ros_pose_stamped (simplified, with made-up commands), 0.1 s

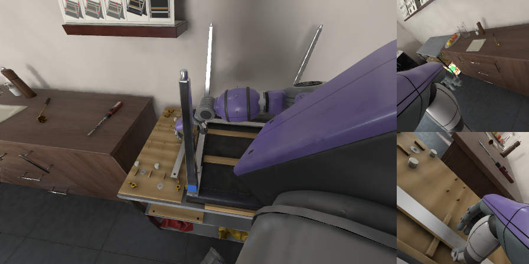R 490 -364 40, 8 -16 -98, 86 50 -1, 32, tips 15 23 124, 24 70 125, 7 70 126, -10 40 66. L 435 408 580, 0 0 -100, -100 0 0, 96, tips 15 12 123, 21 -106 124, 4 -106 125, -13 -107 122. Base. Head -50 45. Camera 153 -62 522, 45 -54 -71, -77 -64 0
right_pose: {position: {x: 0.4896, y: -0.3637, z: 0.0401}, orientation: {x: 0.496, y: 0.864, z: -0.050, w: 0.075}}
right_gripper: {position: 0.0322}
right_thumb: {thumb_x: 0.0149, thumb_y: 0.0231, thumb_z: 0.1242}
right_index: {index_x: 0.0236, index_y: 0.0701, index_z: 0.1254}
right_middle: {middle_x: 0.0066, middle_y: 0.0705, middle_z: 0.1258}
right_ring: {ring_x: -0.0099, ring_y: 0.0400, ring_z: 0.0660}
left_pose: {position: {x: 0.4349, y: 0.4076, z: 0.5802}, orientation: {x: 0.707, y: -0.707, z: 0.000, w: 0.001}}
left_gripper: {position: 0.0960}
left_thumb: {thumb_x: 0.0150, thumb_y: 0.0120, thumb_z: 0.1231}
left_index: {index_x: 0.0211, index_y: -0.1057, index_z: 0.1242}
left_middle: {middle_x: 0.0040, middle_y: -0.1062, middle_z: 0.1253}
left_ring: {ring_x: -0.0125, ring_y: -0.1069, ring_z: 0.1215}
base: {forward: 0.0000, left: 0.0000, turn_left: 0.000}
head: {pan: -0.872, tilt: 0.787}

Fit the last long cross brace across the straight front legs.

right_pose: {position: {x: 0.4894, y: -0.3638, z: 0.0306}, orientation: {x: 0.496, y: 0.864, z: -0.051, w: 0.075}}
right_gripper: {position: 0.0321}
right_thumb: {thumb_x: 0.0156, thumb_y: 0.0225, thumb_z: 0.1242}
right_index: {index_x: 0.0236, index_y: 0.0699, index_z: 0.1254}
right_middle: {middle_x: 0.0066, middle_y: 0.0702, middle_z: 0.1257}
right_ring: {ring_x: -0.0099, ring_y: 0.0400, ring_z: 0.0661}
base: {forward: 0.0001, left: 0.0001, turn_left: 0.000}
